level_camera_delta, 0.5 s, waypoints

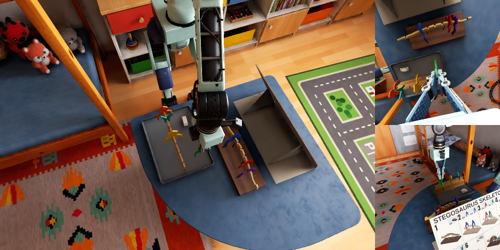R 58 727 247, 0 100 -1, 35 -1 -94, 5. Base. Camera 949, 0 91 41, 100 0 0

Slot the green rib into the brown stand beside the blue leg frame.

R626504544501500500495 B500500500
